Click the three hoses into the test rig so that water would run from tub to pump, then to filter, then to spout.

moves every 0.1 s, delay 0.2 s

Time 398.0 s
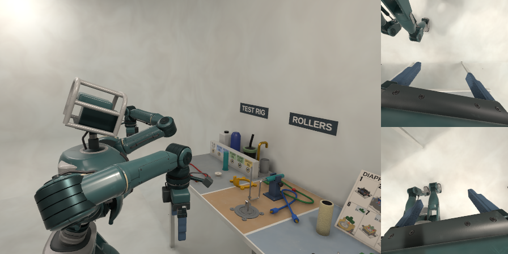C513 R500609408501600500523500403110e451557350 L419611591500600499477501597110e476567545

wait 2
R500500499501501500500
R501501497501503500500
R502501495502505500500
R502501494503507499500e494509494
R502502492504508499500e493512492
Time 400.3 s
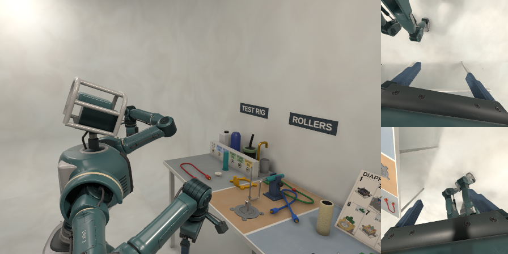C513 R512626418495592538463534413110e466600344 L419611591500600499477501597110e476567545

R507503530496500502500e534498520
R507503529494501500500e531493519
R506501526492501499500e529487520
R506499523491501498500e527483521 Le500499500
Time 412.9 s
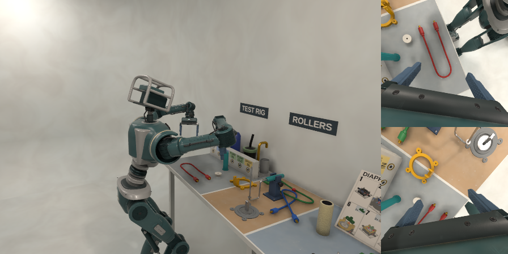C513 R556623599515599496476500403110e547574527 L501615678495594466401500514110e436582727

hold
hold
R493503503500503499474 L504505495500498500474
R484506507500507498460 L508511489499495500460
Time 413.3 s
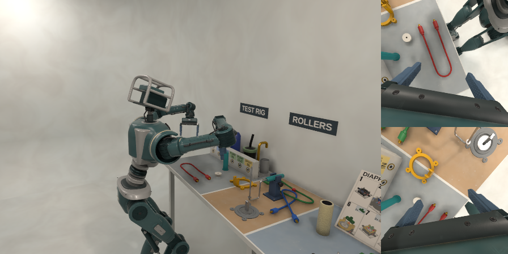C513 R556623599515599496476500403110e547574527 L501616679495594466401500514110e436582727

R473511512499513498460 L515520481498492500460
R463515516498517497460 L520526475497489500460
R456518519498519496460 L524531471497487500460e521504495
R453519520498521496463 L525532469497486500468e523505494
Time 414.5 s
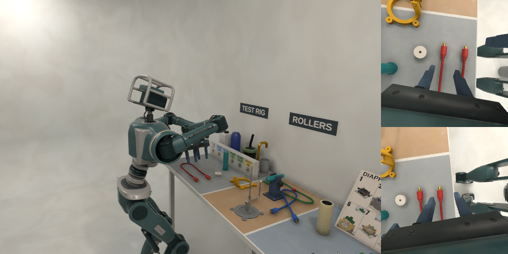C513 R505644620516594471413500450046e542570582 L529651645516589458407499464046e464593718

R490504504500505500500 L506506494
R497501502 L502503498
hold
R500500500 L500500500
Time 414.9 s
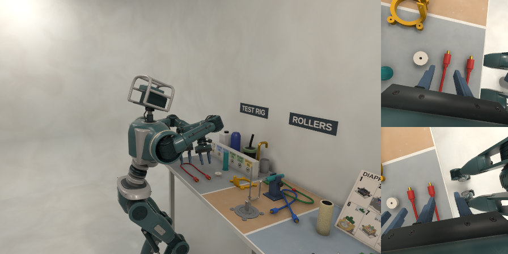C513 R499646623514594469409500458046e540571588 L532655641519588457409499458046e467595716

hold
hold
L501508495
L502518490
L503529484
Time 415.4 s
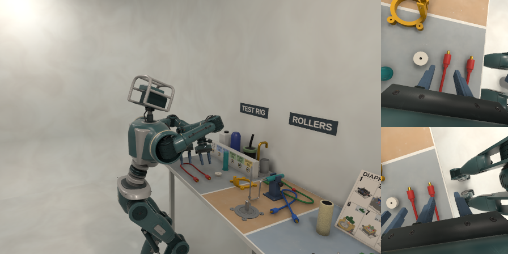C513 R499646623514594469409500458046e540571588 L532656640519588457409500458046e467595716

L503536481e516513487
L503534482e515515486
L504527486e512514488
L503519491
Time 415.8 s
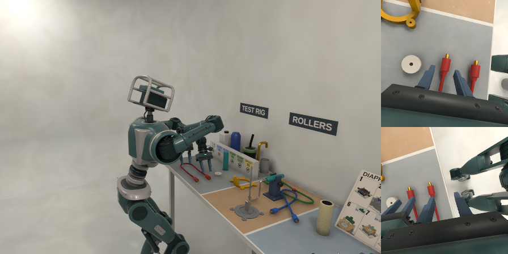C513 R499646623514594469409500458046e540571588 L533670633519588457409499458046e474602711

L502513495
L501505497
hold
hold
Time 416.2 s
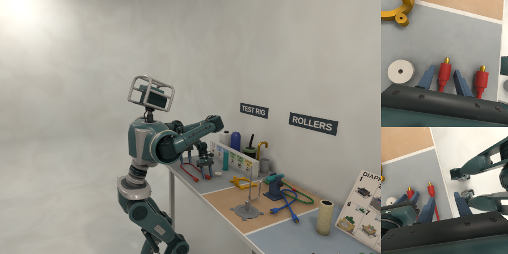C513 R499646623514594469409500458046e540571588 L534676630519588457409499458046e476605708

L500500500500500499460
L500500500500500499460
L501500500501500500460
hold
hold
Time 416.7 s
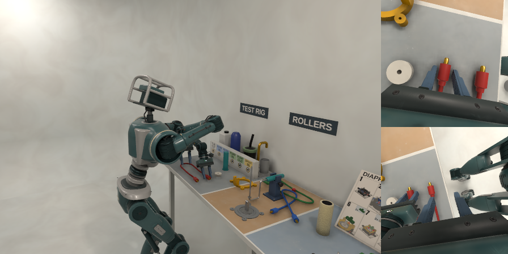C513 R499646623514594469409500458046e540571588 L534676630520588457409500458027e476605708

hold
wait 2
L500496500
L500490501
R502501501500501500500 L504482504
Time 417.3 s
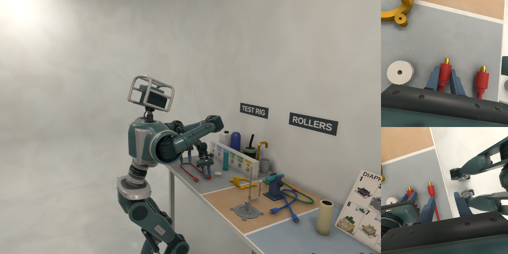C513 R499646623514594469409500458046e540571588 L535675630519588458409500458024e476604708

R504502502500502500500 L508476509
R508504503500503500500 L515471516
R511506504500505500500 L520469521
R512507505500506500500 L523469525
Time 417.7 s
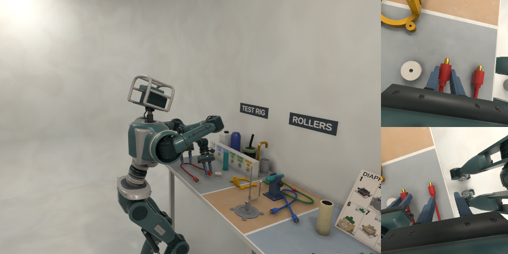C513 R501647624513594469408500460046e540572587 L538665634519588458409500458024e475600709

R514507506500506500500 L524469526
R518509508500508500500 L524470526
R521511509500509500500 L522472524
R519510508500508500500 L516479518
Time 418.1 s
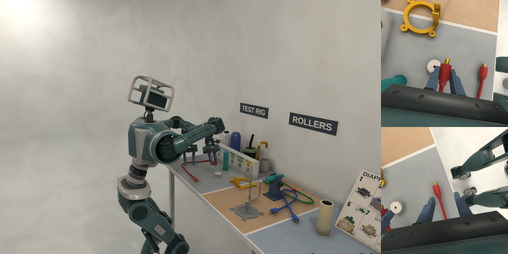C513 R507650626510594467405499470046e542575586 L548652645519588458409500459024e475596710

R514507506500506500500 L510487511
R508504503500504499500 L505494505
L502498502
R500500500
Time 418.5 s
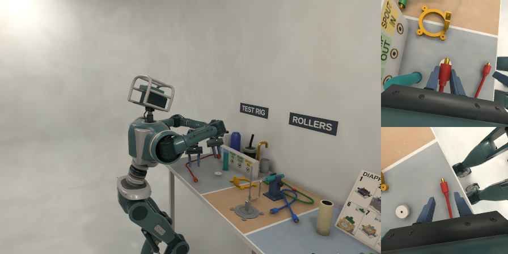C513 R513654629506594466402499480046e543578586 L553646651519588458409500459024e475594709

hold
L500500500
hold
R500501500
R500508497
R499518494500499500500
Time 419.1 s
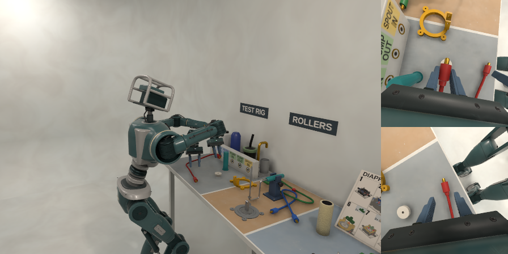C513 R513654629507594466402500480046e543578586 L553646651519588458409500459024e475594709

R499528491500498501500
R500534489500497500500
R500532490501498500500
R500525492
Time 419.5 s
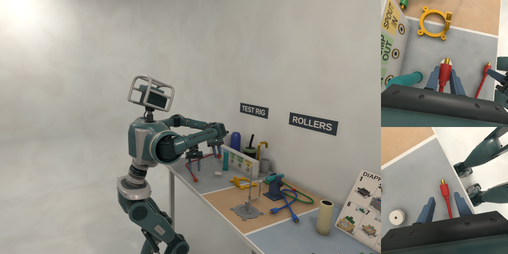C513 R513665625508594466403500477046e545583585 L553646651519588458409500459024e475594709

R501517494
R500510496
R500505498
Re499496501
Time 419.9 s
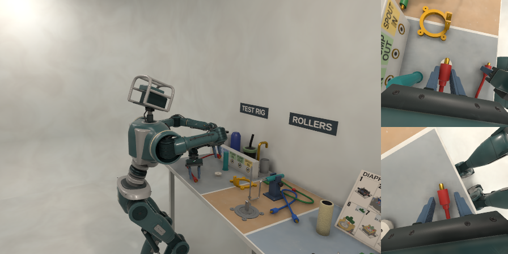C513 R514673623508594467403500477046e546588585 L553646651519588458409500459024e475594709

R500500500
hold
hold
R500500500500500500460
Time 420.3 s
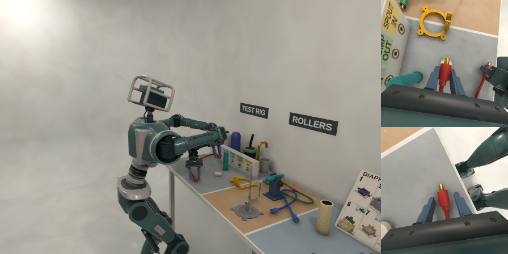C513 R514674623508594467403500477046e545587585 L553646651519588458409500459024e475594709

R500500500500500500460
R500500500500500500460
hold
hold
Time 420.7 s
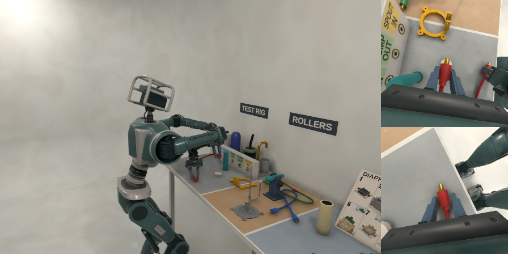C513 R514674623508594467403500477026e545587585 L553646651519588458409500459024e475594709

hold
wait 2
R500494500 L500494500
R501488500500499500500 L499488501500499500500
R505479500500496499500 L496482504500496500500
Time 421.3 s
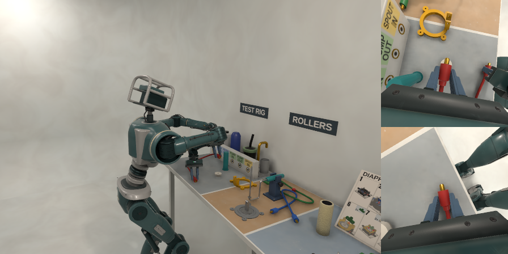C513 R514673623508594467403500477025e545586585 L553645651519588458409500459024e475593709

R511472499500491499500 L493479509499492500500
R520469498500483498500 L486481518499485500500e477484517
R528469497501475497500 L479486526500479500500
R534470498502471496500 L474491531500475500500
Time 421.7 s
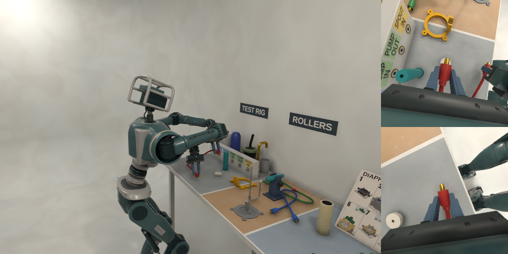C513 R519662622514594469407502463025e546579581 L550637655525588460415500447024e470588714

R536470498502468496500 L473493533500473500500
R536470498503468497500 L472494534500472500500
R536469499504467497500 L472494534500472501500
R534469499504467497500 L473491533499472501500
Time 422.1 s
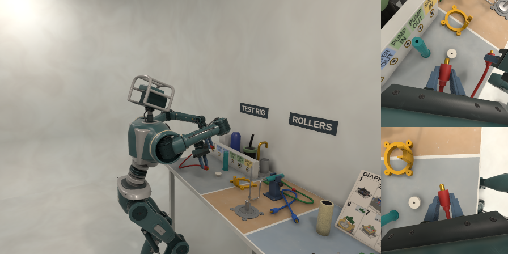C513 R534648622530594484434509425025e548570568 L538633669539588473443501418024e451583723

R531468500504467498500 L474488532499471501500
R528465501504467499500 L475485530500471500500e468489505
R526464502504467499500 L478482529500471500500
R525468509504468499500e497501467 L487483530500471501500
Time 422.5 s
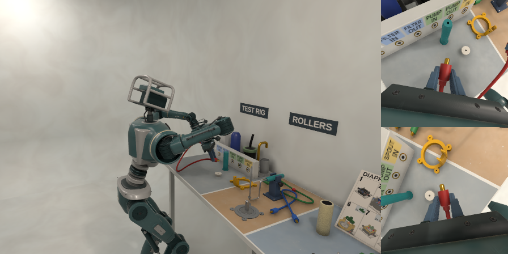C513 R547634622536593507478516404025e548566548 L526629683547588491482500402024e436580726

R524476518503468500500e499503483 L499487533500471501500
R523487532502469500500 L515494536500472501500
R521499542501472500500 L526502537500474501500
R520513542500479500500 L530515533500480500500
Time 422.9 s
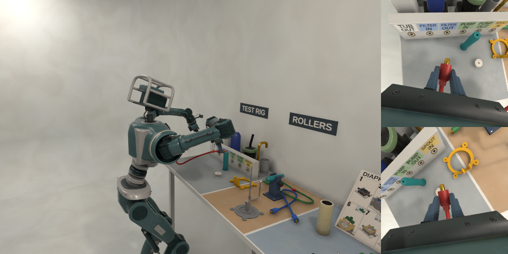C513 R558623630528592528524521405025e548568540 L525623697546588512525500403024e433577726

R518523536500487500500 L529525527501487499500
R517532529501493500500 L526535521501494500500
R517538523 L523540517500498500500
R517540520 L521542515e515515498
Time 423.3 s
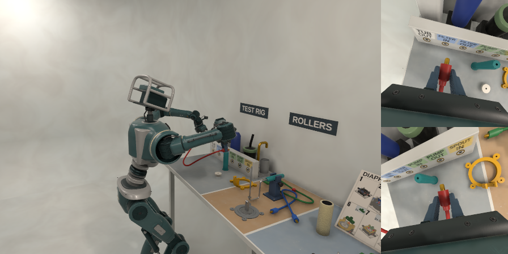C513 R566632645521592533544521413025e552575553 L537633709541589522546500411024e444580725

R516539519 L519542514e516516497
R515538515 L517539511e517516496
R513536511 L515537509
R511532508 L513532506
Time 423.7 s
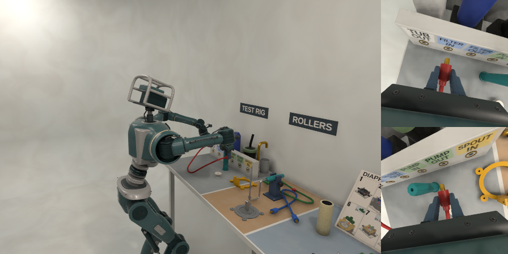C513 R573648654521592533545522413025e553585562 L546650716541589522547500412024e451586723

R509529506 L511529505501501500500
R507522503 L508521504
R504514502 L505513502
R502506501 L502506501
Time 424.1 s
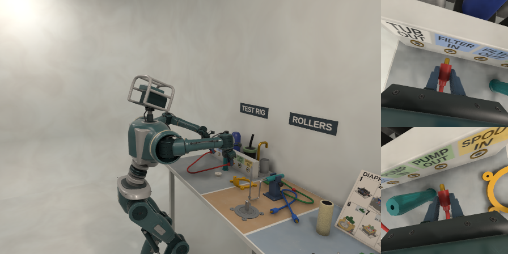C513 R578660656521592533545521413025e553592567 L551663718541589522546500411024e457592722

hold
hold
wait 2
R507501503500499500500 L503503499
R514503506 L505505499
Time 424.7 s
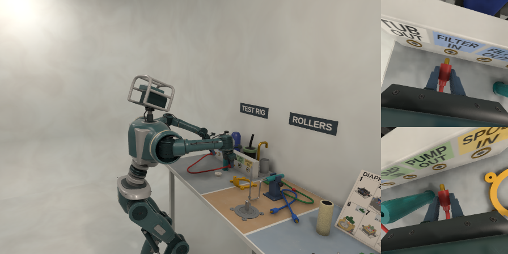C513 R578662657521592533545521413025e553593567 L551664718541588522546500411024e457593721

R517504507500499500500 L507506499
R516503506500499500500 L506505500
R511502505500499500500 L506503500
R507500504 L506501502
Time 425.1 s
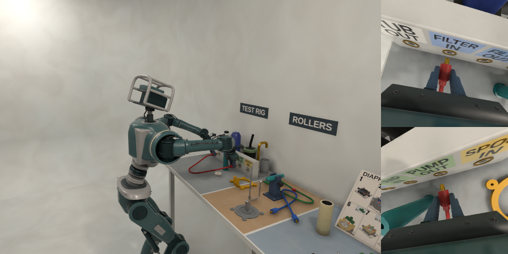C513 R584663659521592534546521414025e552596571 L553666718541588522546500411024e460595720

R507500503 L507500503
R508500504 L508500504
R510500505 L510500505
R512499505 L511499506500500499500
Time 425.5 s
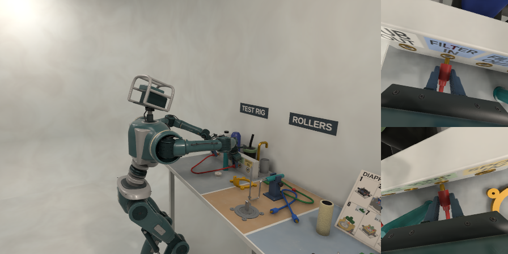C513 R588664661520592534546521414025e551598574 L556667719541588522546500411024e463596719

R514499508 L514500506
R516499508 L514500507
R515500508 L514500507
R513500507 L511500505
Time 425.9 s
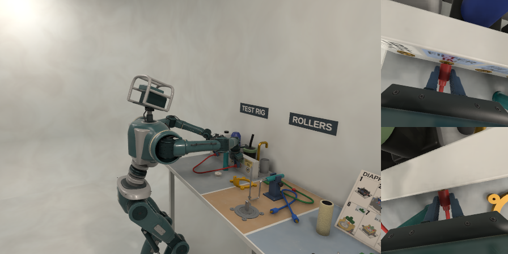C513 R590664662518593532546521414025e549600579 L559667721540589521546500411024e466597717

hold
hold
R506499503 L506500502
R501499501 L502500500
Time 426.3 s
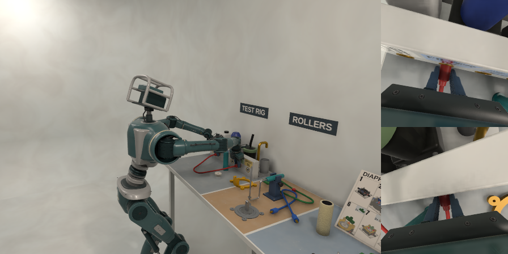C513 R591664662518593532546520414025e548600580 L560667721540589521546500411024e466597716

R498499500 L499500499
R497499499 L498500499
R497498499
hold
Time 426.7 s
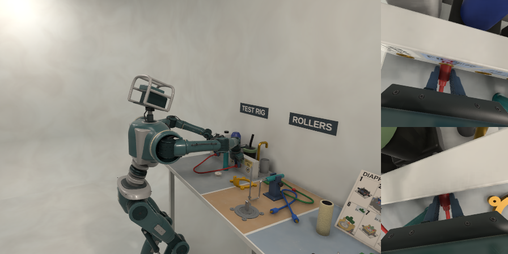C513 R591664663520592533546521414025e550599577 L560667721542588522546500411024e464597718

R497498499
hold
R497498499500500500522 L498500499500500500522
R498499499 L499500499
R500500499 L500499500
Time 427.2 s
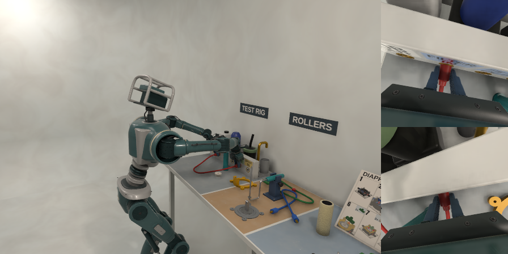C513 R591664663521592534546521414025e550599577 L560667721542588522546500411024e464597718

R502501499
R501500499500500501500
R499495498 L498496499
R498490496 L495490497
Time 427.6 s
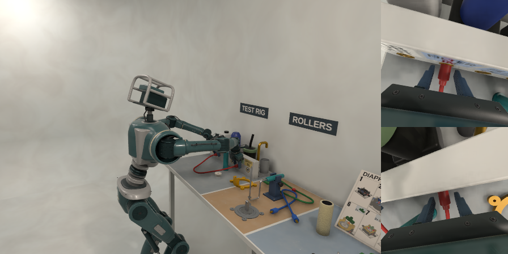C513 R591664662520592534546521414047e550599576 L560667721542588522546500411046e464597718

R496480494e504483491 L492480495e492485504
R494471493500500499505 L489471494500501501500
R494462494499500498500 L487461494499503503500
R495456496498500498511 L486453494498505505500
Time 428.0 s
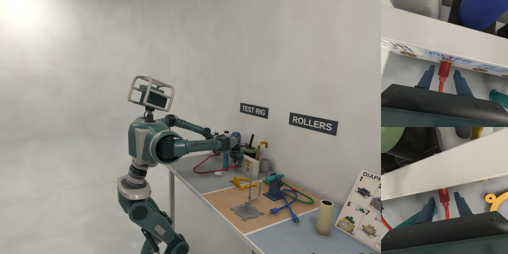C513 R590657660520592534546522414047e551593573 L557661719542588522546500411046e461591719

R495450500497501497500 L487446494497507507500
R494448502496501497505 L486443493497509509500
R491453505496501497500 L482448492498509509500
R488462507497501496500 L475457489498509509500
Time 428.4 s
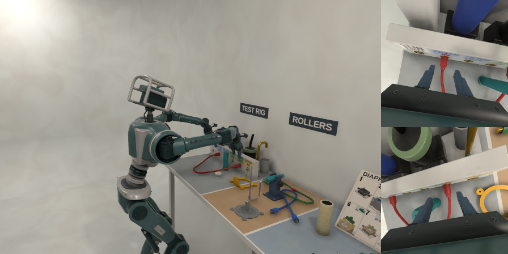C513 R587638659524592531546517413062e550581572 L551640717536592516538501408046e456582720

R480476510497500496500 L463471485498509509500e481483504
R474488513496500496500 L453482481498508509500
R471497516496501496500 L447487479499508509500
R470504517497501496500 L447487479499509510500
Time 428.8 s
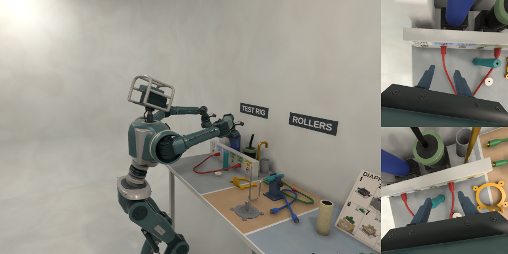C513 R580624662529592526547510412063e546573576 L538623711526596509525502403046e448575722

R474515514497500496500 L453485482499509510500
R480523510497500497500 L463484485499508509500
R488525506498500498500 L476487491499505507500
R494521504499500498500 L488491495500503504500
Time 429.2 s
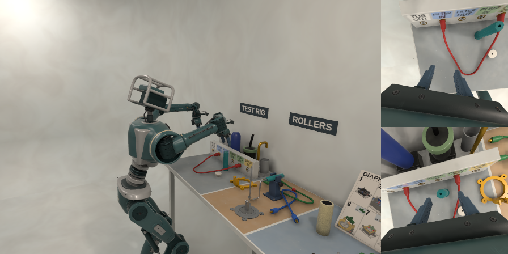C513 R568627669535591521546503411063e543573583 L517617703514599506512504401046e438573724

R498513501 L495495498500502502500
hold
R500500500
hold
